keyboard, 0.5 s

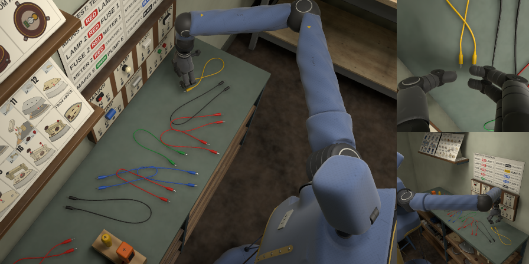R 30 1426 1058, -1 100 0, 50 0 -86, 22, tips 0 -23 159, 15 21 160, -15 21 160. Base. Camera 1489, 6 87 48, 100 -7 0

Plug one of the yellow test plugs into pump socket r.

> d17 f28 w18 q1 x1
